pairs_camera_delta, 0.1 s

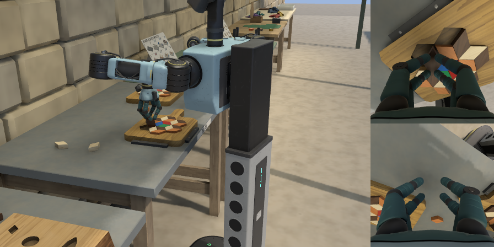R 46 -198 2112, 1 94 35, 15 34 -93, 31, tips 18 -24 131, 19 23 131, -19 24 131, -19 -24 131. L -157 -31 1787, 1 94 35, 74 -25 63, 7, tips 19 12 130, 19 -11 130, -19 -10 130, -19 11 130. Base. Camera 672, -1 -94 -35

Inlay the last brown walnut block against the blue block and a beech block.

R: rotation rx=+0.1 ry=+0.0 rz=+0.0 index index_x=+0 index_y=+0 index_z=+0 middle middle_x=+0 middle_y=+0 middle_z=+0 ring ring_x=+0 ring_y=+0 ring_z=+0 | L: position x=+0 y=+5 z=+2 rotation rx=+0.0 ry=-0.2 rz=-0.1 grip=-7 thumb thumb_x=-1 thumb_y=-6 thumb_z=-2 index index_x=+0 index_y=+11 index_z=-4 middle middle_x=+0 middle_y=+9 middle_z=-4 ring ring_x=+0 ring_y=-10 ring_z=-4 | base forward=+0 left=+0 turn_left=+0.0
